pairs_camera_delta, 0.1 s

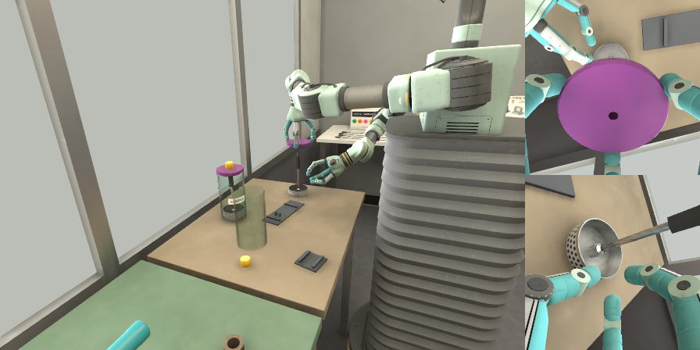R 219 12 1261, -84 48 26, -18 -70 69, 28, tips 0 -22 146, 19 11 147, -19 11 147. L 150 -137 1185, 6 94 33, -27 34 -90, 95, tips 0 57 146, 48 -27 147, -48 -27 147. Base. Camera 520, -5 -94 -34

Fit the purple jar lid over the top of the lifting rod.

R: position x=+0 y=+0 z=+0 rotation rx=+0.1 ry=+0.0 rz=+0.0 grip=+1 thumb thumb_x=+0 thumb_y=+0 thumb_z=+0 index index_x=-1 index_y=-1 index_z=+0 middle middle_x=+0 middle_y=+0 middle_z=+0 | L: position x=+1 y=+11 z=+15 rotation rx=+0.3 ry=+2.5 rz=+1.4 grip=-15 thumb thumb_x=+0 thumb_y=-13 thumb_z=-1 index index_x=-18 index_y=+10 index_z=-2 middle middle_x=+18 middle_y=+10 middle_z=-2 | base forward=+0 left=+0 turn_left=+0.0
